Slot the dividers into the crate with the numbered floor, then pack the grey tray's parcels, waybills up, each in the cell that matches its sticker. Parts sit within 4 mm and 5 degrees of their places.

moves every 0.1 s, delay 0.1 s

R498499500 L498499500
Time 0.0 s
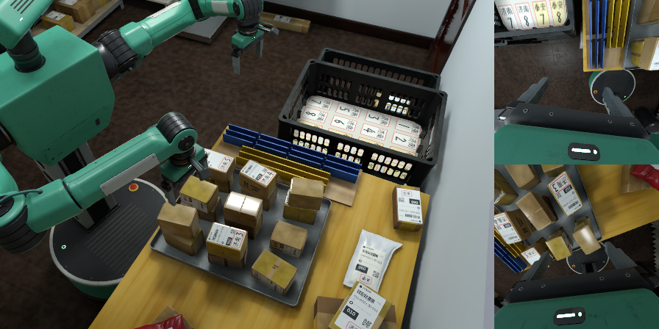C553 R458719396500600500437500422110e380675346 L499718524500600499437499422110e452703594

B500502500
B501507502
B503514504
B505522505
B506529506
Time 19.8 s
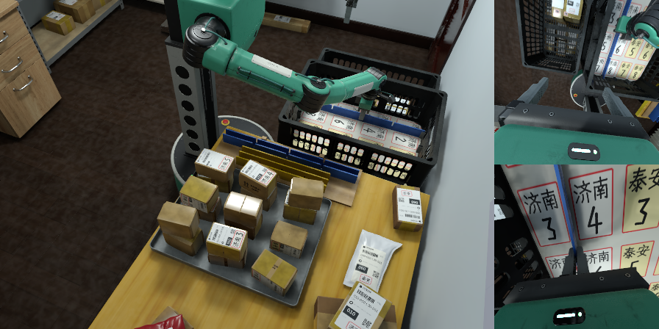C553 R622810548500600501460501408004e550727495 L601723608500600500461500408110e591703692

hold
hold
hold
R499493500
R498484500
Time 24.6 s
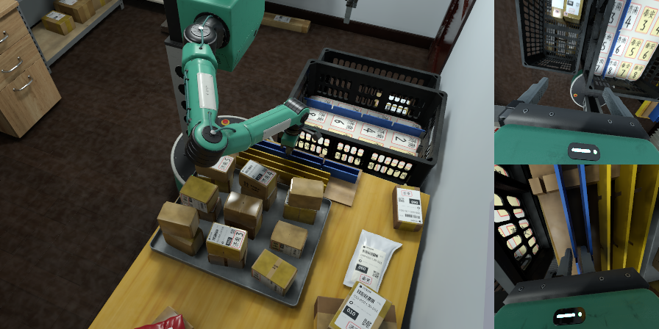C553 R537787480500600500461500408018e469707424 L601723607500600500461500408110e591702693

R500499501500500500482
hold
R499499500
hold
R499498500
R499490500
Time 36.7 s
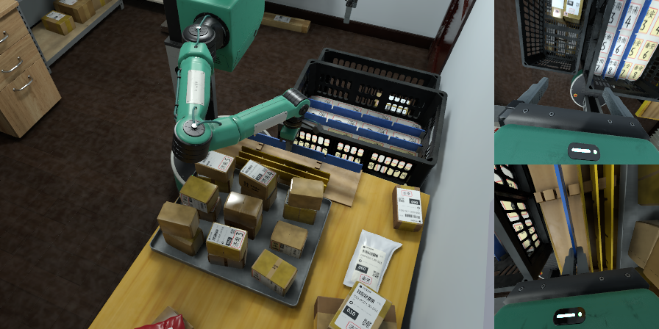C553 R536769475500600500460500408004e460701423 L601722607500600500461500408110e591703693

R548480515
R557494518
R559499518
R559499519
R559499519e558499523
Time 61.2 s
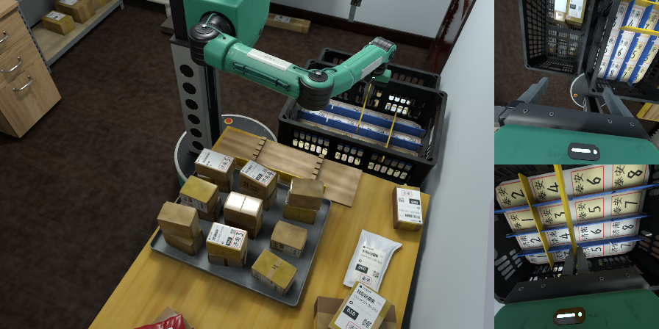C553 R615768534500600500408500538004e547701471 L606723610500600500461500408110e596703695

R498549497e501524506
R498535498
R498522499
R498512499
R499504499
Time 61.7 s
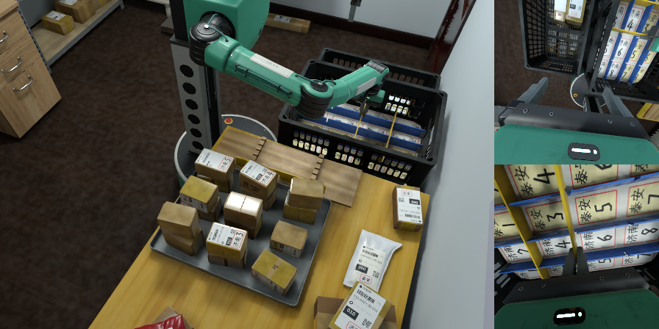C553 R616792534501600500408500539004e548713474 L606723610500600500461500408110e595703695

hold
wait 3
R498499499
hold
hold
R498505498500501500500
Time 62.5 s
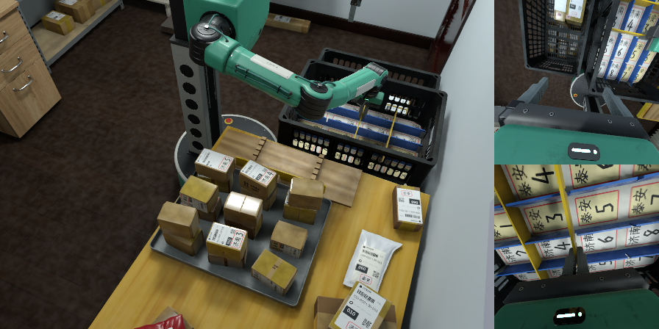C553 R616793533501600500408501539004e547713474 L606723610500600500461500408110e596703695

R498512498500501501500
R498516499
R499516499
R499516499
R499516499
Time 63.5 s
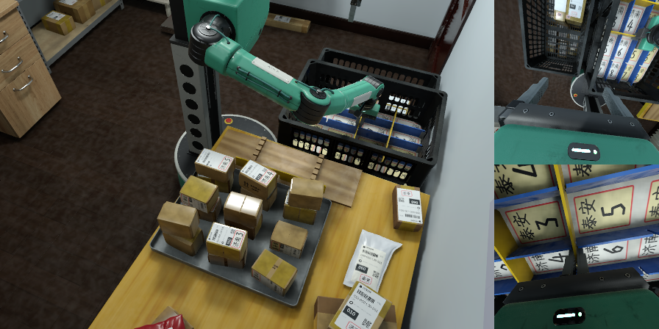C553 R615809533500600500408500540004e547723477 L606723610500600500461500408110e596703695

hold
R499500499499501500500
hold
hold
R499500499499500500515
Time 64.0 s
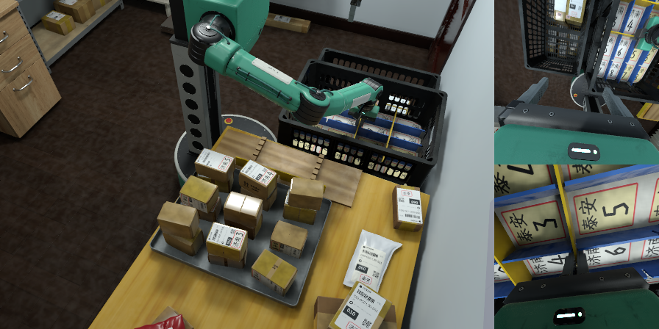C553 R615810533500600501408500540004e547723477 L606723610500600500461500408110e596703695

hold
R498499500
hold
R499497500
R499489500
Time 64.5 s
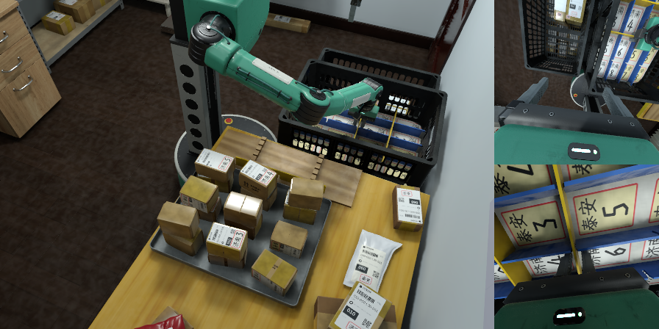C553 R615810533500600500409500540019e547723477 L606723610500600500461500408110e596703695

R499480499
R497471497500499500500
R493464495501498500500
R485459487501495500500
R475456479501493500500
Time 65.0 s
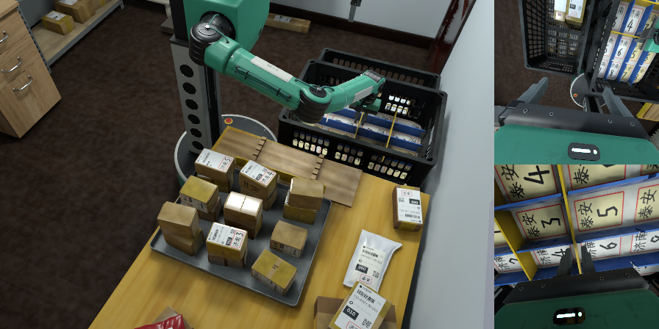C553 R614798532500600500408500539019e546716473 L606723610500600500461500408110e596703695

R471453476501491500500
R469452475500490500500
R466454474500489500500
R463459471500486501500
R458472467500481501500
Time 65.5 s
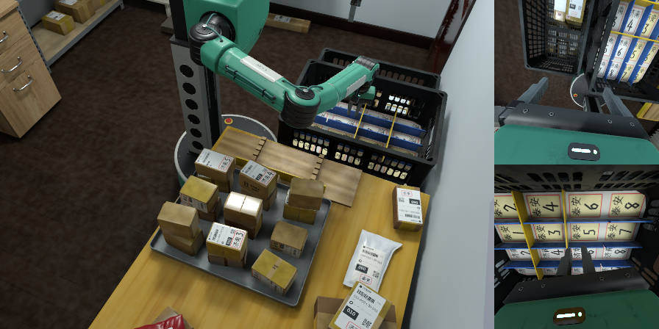C553 R599773519501600501402501522019e533702454 L606723610500600500461500408110e595703695

R453485464500476501500e457487467
R450494462500473501500
R449497462500472500500
R449499462500472500500
R449500463500472501500
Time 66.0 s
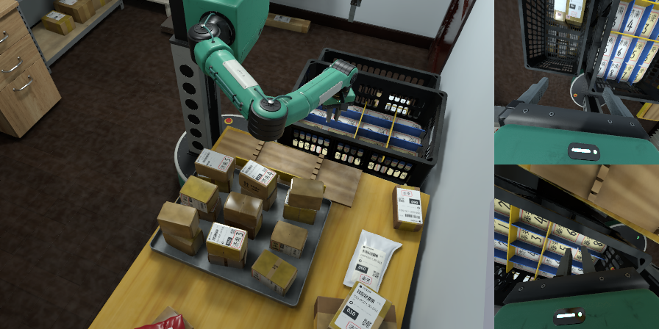C553 R573765500501600501403501477019e507696435 L606723610500600500461500408110e595703695

R449500463500472501500
R449499462499472501500
R449499462499472500500e434499491
R450500463500472500500e431501495
R451501463500473501500e429504500
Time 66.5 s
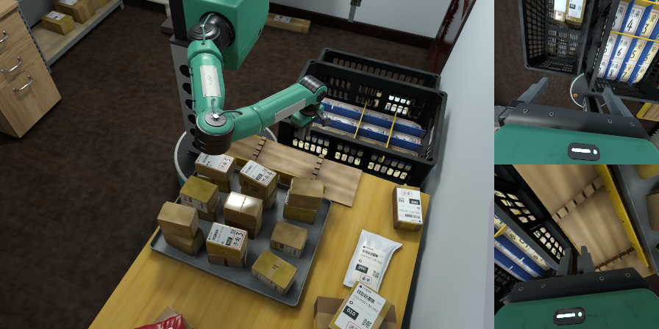C553 R545764479501600500428501430019e470696425 L606723610500600500461500408110e596703695

R453503463500475501500e433504506
R463511467500482501500
R475518473500490500500
R486518481500495500500
R494513488
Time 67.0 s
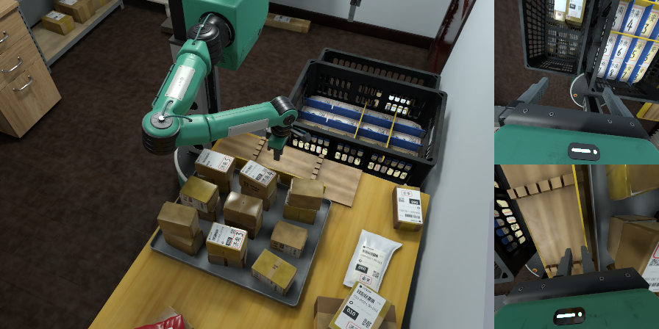C553 R524769461500600501460501408019e437699428 L606722610500600500461500408110e596703695

R498507494
hold
hold
R499499501
hold
hold
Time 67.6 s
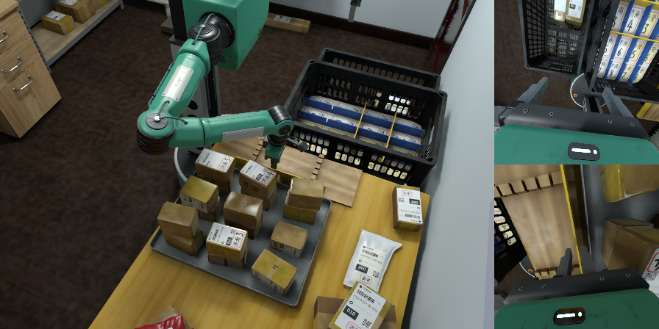C553 R522773457500600501461501408019e435699429 L606722610500600500461500408110e596703695

hold
hold
R500499502
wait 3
R499508500499501500500
R498517500
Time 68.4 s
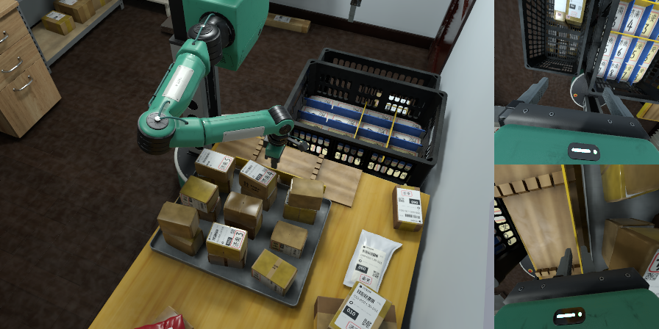C553 R522774457500600501461501408019e435699429 L606722610500600500461500408110e596703695

R498523500499501501500
R499525500
R500521501
R499515501
R499507500
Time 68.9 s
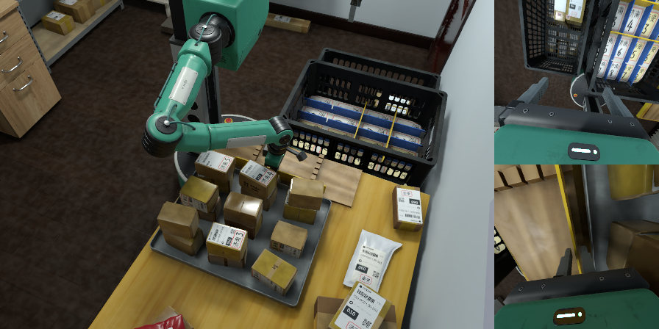C553 R522786457499600500460499408019e439701428 L606722610500600500461500408110e596703695

R500502500500500499500
hold
R499499501
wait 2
R499499500500500500482
hold
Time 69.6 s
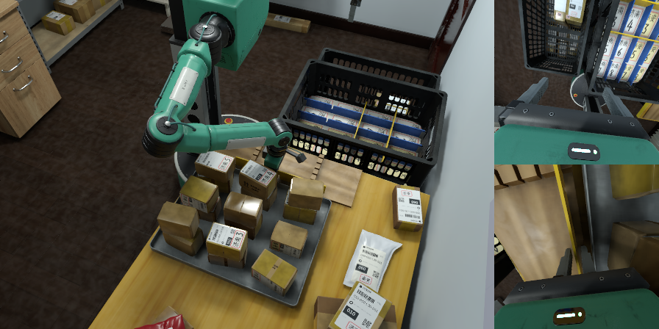C553 R522788457500600500460500408019e439701428 L606722610500600500461500408110e596703695

hold
R500499501
R500497501
R499490501
R499481501
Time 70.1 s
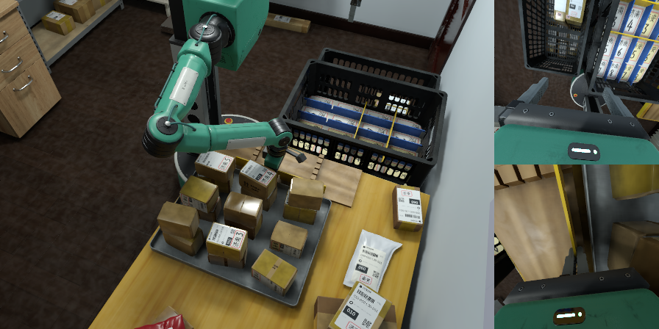C553 R522787457499600500460500408004e440701428 L606722610500600500461500408110e596703695

R500471500
R500463502
R505456509500504500500
R512454518500509500500
R522469532500516500500e538490492 Le501501499
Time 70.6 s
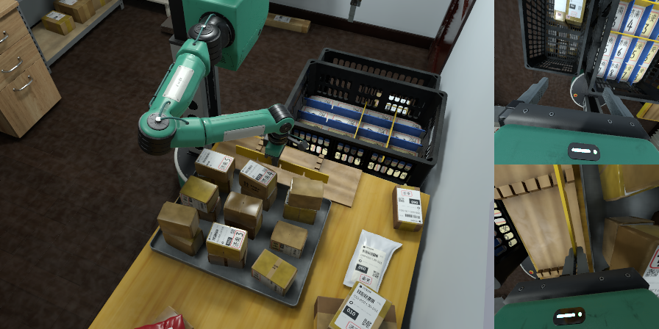C553 R523770459500600500458500409004e436699429 L606722610500600500461500408110e596703695

R531487544500522500500
R534496549500524500500
R534499551501524500500
R534499551501525500500e571495503
R534498550500525499500e572495510
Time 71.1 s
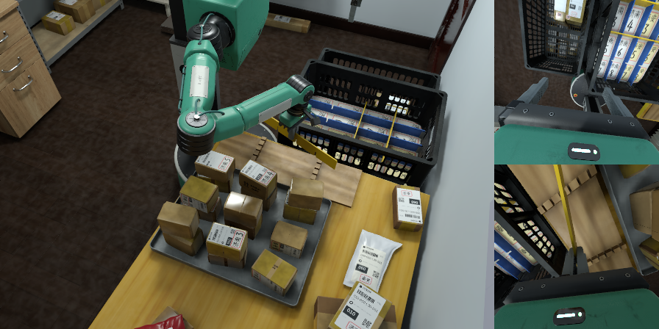C553 R539762481499600500426499433004e467696425 L606723610500600500461500408110e596703695

R534498550500525499500e569497515
R534499550500525499500e568499521
R534498550500525499500e565499525
R534498550500525500500e562500529
R534499549500525499500e558501534
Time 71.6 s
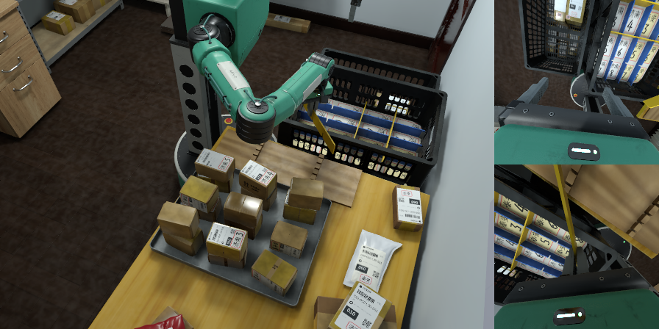C553 R559761509500600500403500475004e506694435 L606722610500600500461500408110e596703695

R534500549500525499500e554502538
R534499549500525499500e549503539
R533500548500525499500e544504540
R530511543500523499500e537509538
R525524535501519499500e530516535
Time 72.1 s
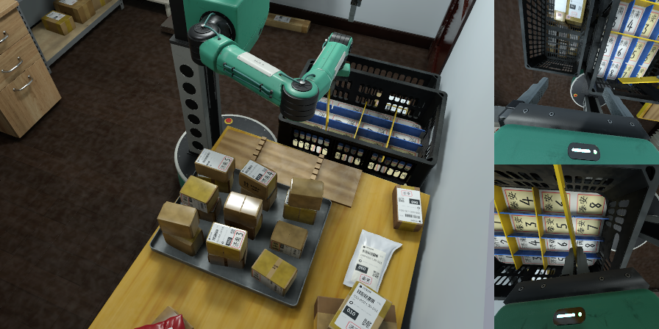C553 R579761537499600499403500522004e535694456 L606722610500600500461500408110e596703695

R514540520501511499500
R503552505
R498552498
R498543497
R499530498
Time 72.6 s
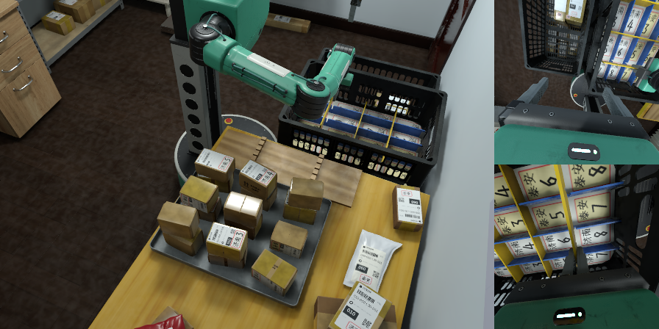C553 R586783547500600500408500540004e544707467 L606723610500600500461500408110e596703695

R499518500
R498508499
R498502499
hold
hold
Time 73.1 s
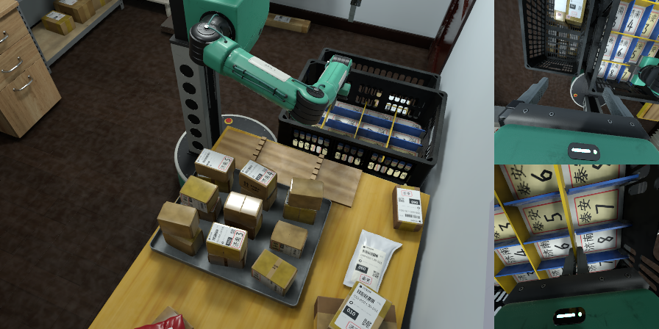C553 R586793547500600500408500540004e544713468 L606723610500600500461500408110e596703695

hold
hold
R499499499
R499499498
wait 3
R498506499
R498512498
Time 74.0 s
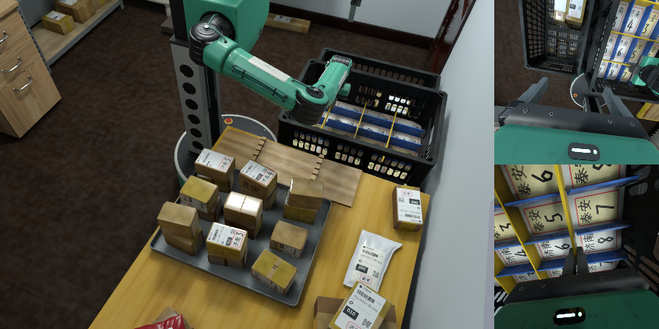C553 R586793546500600500408500540004e544713468 L606723610500600500461500408110e596703695

R498515499
R498516499
R499517499
R499516500
R499516500
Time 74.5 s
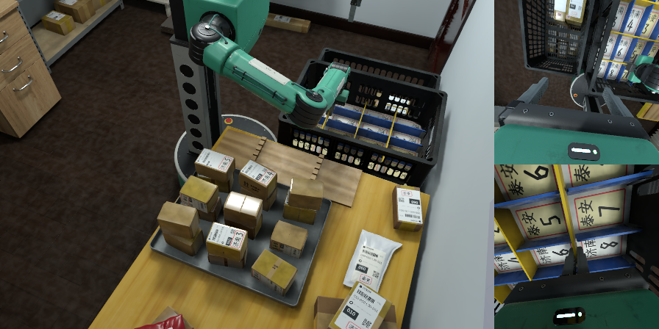C553 R585802546500600500408500540004e543718468 L606723610500600500461500408110e596703695

R499516500
R499513500
R498510500
R499506500
hold
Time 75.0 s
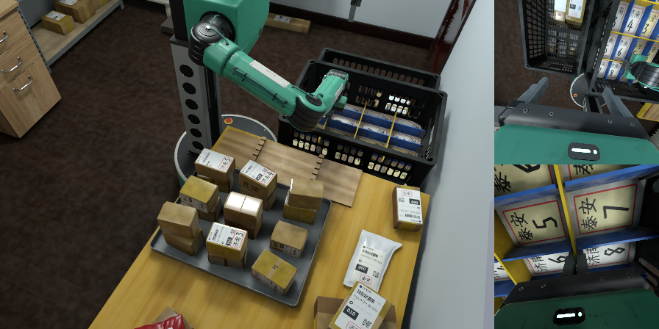C553 R585810546500600500408500539004e543723470 L606723610500600500461500408110e596703695

hold
hold
R499501499499500500540
R499501499499500500540
R499500499500500500540
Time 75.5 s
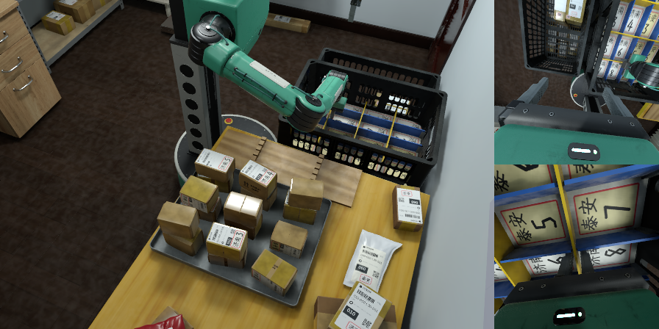C553 R585811546500600500408500539026e543723470 L606723610500600500461500408110e596703695

R499498499500501500540
R499498499500501500526
R499499500
hold
hold
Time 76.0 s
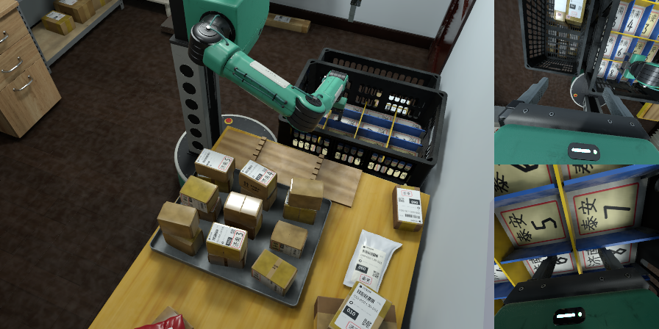C553 R585811546500600500408500540082e543723470 L606723610500600500461500408110e596703695

R499494500
R499485500
R499475499e502483496
R499466500
R499457499500505500500
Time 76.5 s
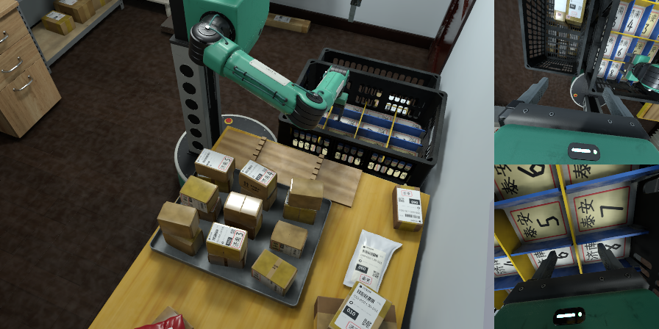C553 R585803546500600500408500540082e543719469 L606723610500600500461500408110e596703695

R498449498500514500500
R493446493500520500500
R485447484500523500500
R475455473500521500500
R467467464500517500500
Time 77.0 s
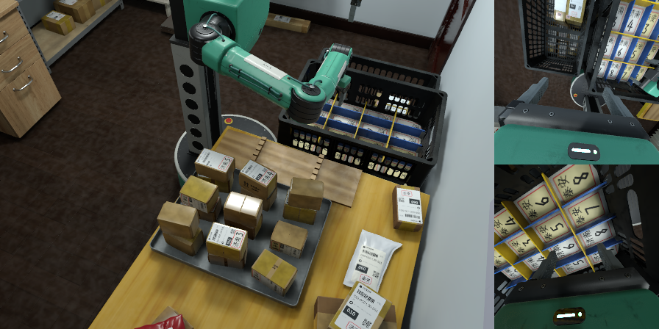C553 R581775541501600500426501567082e540705462 L606723610500600500461500408110e596703695

R462478458500513501500e460485461 Le501501498
R459486456500510501500e453488460
R458489455500508500500
R458490455500508501500
R458490455500508501500
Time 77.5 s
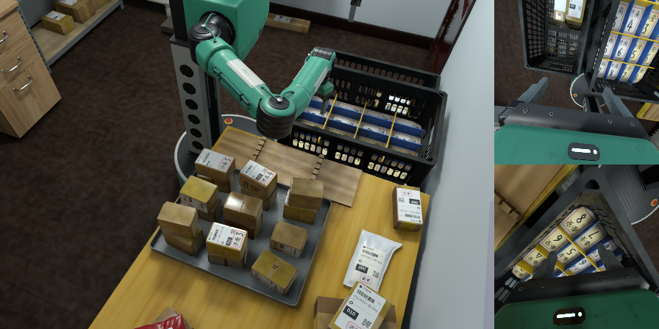C553 R560765518501600500442500581082e516697440 L606723610500600500461500408110e596703695

R458490454500508501500
R458490455499509501500e430496476
R458490455499509501500e428495483
R458490455500508501500e423498489
R459489455500508500500
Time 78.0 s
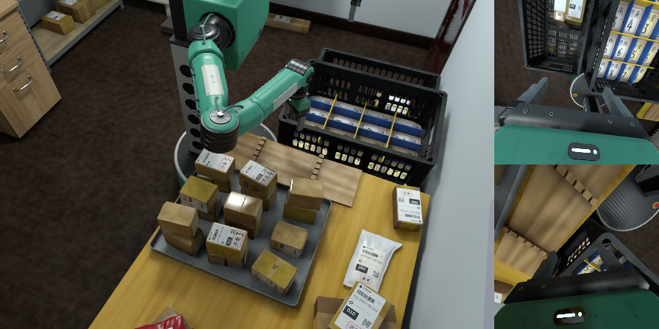C553 R535758491500600500458500591082e469695425 L606722610500600500461500408110e596703695

R459490456500508500500
R458490456500508501500
R459489456499508501500
R459489455499508500500
R459489455499509500500e435511528
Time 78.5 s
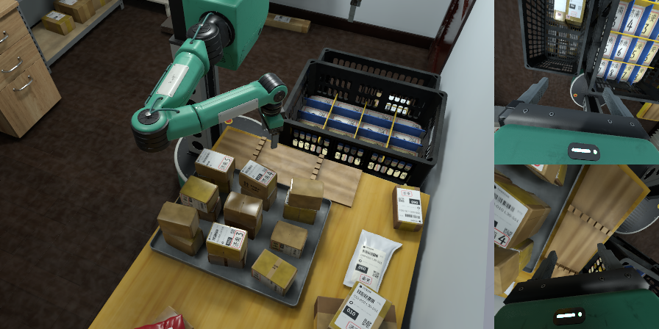C553 R514753469501600500471500596082e433697430 L606722610500600500461500408110e596703695

R459489456499509501500e444514529
R460489456500508501500
R460489455500508501500
R459490455499508501500
R459489456499508500500e471508526
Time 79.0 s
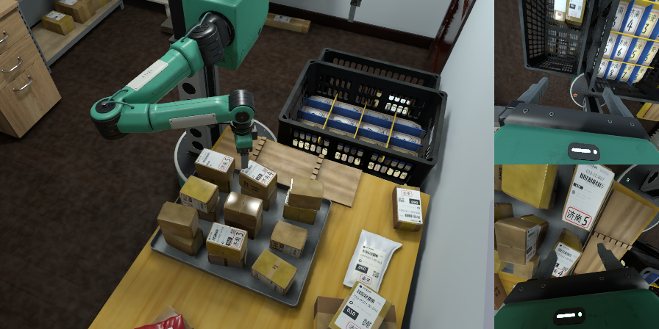C553 R491747444500600501487500599082e401704447 L606722610500600500461500408110e596703695

R459489456499509500500e476505523
R459489455500509501500e480494519
R460489455500508501500e483483516
R460488456499508501500e487482513
R460489456499509501500e493490508
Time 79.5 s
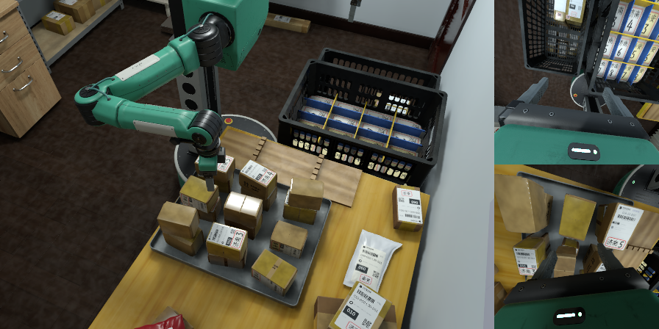C553 R466741417500600501505499600082e386701461 L606722610500600500461500408110e596703694

R460490455499509500500e494485507 Le500498500
R463494459499509500500e497484504
R468499465499509501500e500492500
R478505474499509501500
R488509485499507500500
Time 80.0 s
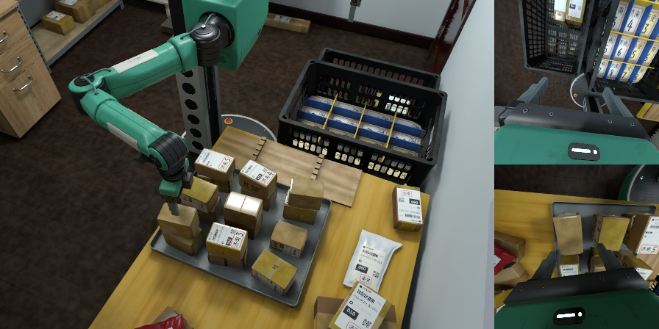C553 R448739398500600501521499598082e384696463 L606722610500600500461500408110e596703695

R495508494499505500500
R498504499
hold
hold
hold
hold
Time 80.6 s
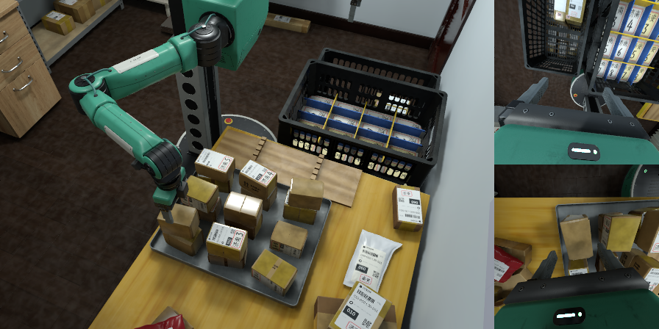C553 R446742395500600500527500596082e384696463 L606722610500600500461500408110e596703695

hold
R500499503
hold
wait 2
R498505503
R497512505
